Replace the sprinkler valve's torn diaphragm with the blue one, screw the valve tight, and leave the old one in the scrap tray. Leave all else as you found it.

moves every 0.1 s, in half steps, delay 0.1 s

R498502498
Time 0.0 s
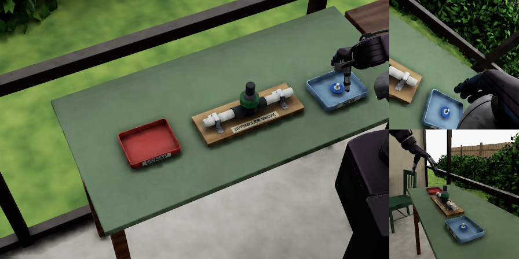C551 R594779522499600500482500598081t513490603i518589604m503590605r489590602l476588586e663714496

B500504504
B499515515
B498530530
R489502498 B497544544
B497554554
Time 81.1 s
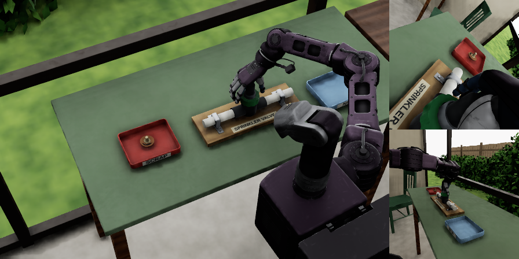C551 R535822543500600500413500450076t512495605i517583606m503584606r489584602l477583589e603767512

R500502498500448498500i500491499m500489499r500488500l500488502e436482507
Rt500496499i500491499m500489499r500490500l500497500
R498500500t500507500i500499500m500499500r500497500l500501499
Rt501524498i500492500m501498499
R500500500502500500500t502539493i500484499m501494499
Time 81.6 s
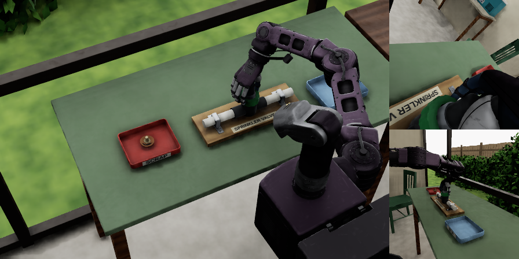C551 R535822543500600499433499426055t513503604i517572605m503570605r489568602l477571592e590765514

Rt502539491i500480498m500490498
R497500496t503540489i499475496m500485497r500498500l500498500
Rr500496500l500496500
R497500496500508500500
R497500496500518500500t502531494i500481498m501489499r500499500
R497502496500540500500t500511500i500494500m500496500r500501500l500501500
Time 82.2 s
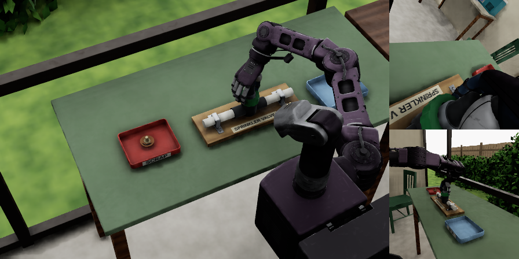C551 R535822544500600500432500427052t513507605i517572606m503571605r489566602l477568592e591765514

R497502496502560500500t500499500i500501500m500501500r500503500l500503500e560482493
R499502496502584498500t500501500
R500502498500600500500t500504500i500499500m500499500r500501500l500500499e578462482
R500502498500606502500t502518499i500492500m501495500r500498500l500498500
R499502496502604502500t504532494i499484498m501491498
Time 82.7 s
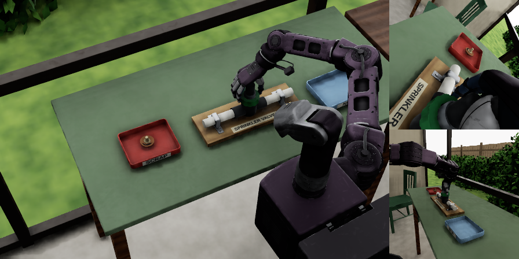C551 R535822544501600500404501473056t511504605i518573606m503572605r489569602l477570592e605760511

R497500496500586502500t506543488i499478497m500487498e507422484
R495500497500566502500t506539490i499479497m500488498
R495500497500554500500t507534492i499483498m500490498e468432492
R495500497500550498500t506526496i499487499m501492499
R495500497500552500500t506518498i500491500m501494499e496490499
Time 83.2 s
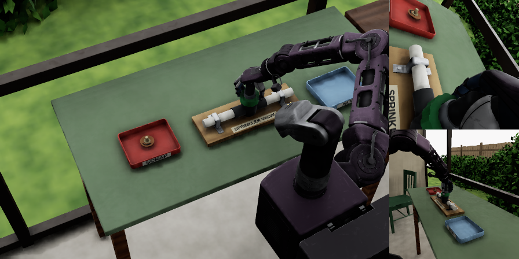C551 R536822543500600500408500540052t510507605i518572605m503571605r489567602l477568592e607744508

R495500495502560500500t506513499i500494500m501496499e517526503
R495500497502572500500t507509500i500495500e522552508
R494500499502584500500t507506500i500496500m500497500e510566512
R494500499502596500500t507507500i500495500m500495500e483560517
R494500499502606500500t506514499i500492499m500494499
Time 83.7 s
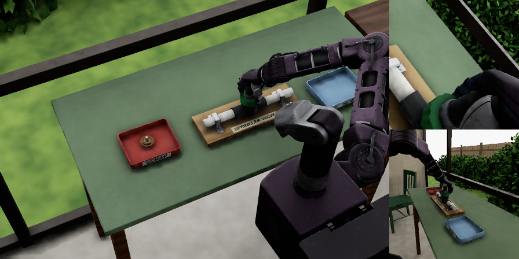C551 R536822543500600499442501582054t511506604i517573605m503572605r489567602l477568592e608750509

R493500497502610500500t506523497i500488499m501492499e420500519
R493500497502612498500t506525497i500487500e392464511
R493500497504612497500t506522498i500489500m501493499e370438499
R494498499504612497500t505517499i500491500m501494499e361436487
R494498501502612498500t505515499i500490500e362448476
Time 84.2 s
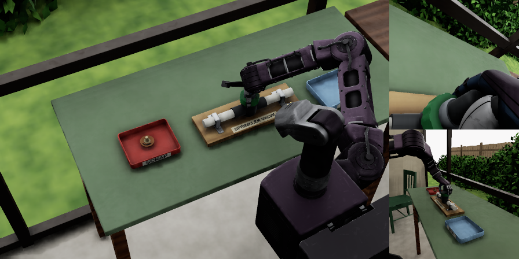C551 R536823543499600499520502598053t512507604i517573605m503572605r489567602l477568592e589748512

R494498503502604498500t503508500i500494500m500496500e382472475
R494498503502582498500t500501500i500499500m500499500e417492480
R494498503502544500500t500498500i500502500m500502500r500502500l500502500
R496498501502498500500t501496500i500504500m500504500r500505500e484488493
R498498500502454498500t502490500i500508500m500509500r500513501l500512498
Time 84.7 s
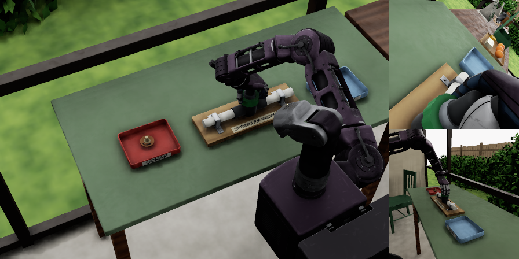C551 R535823543499600500586501551056t511506605i517575605m502574606r489567602l477569592e567742507

R500500500500418498500i500508500m501509500r500514500l500511497
R500502498498396498500t501494500i500503500m501505500e588496515
R500502498498386500500t500499500r500504499l500503499e624526524
R500502498500384502500e647556524
R500502498500384502500e649574514
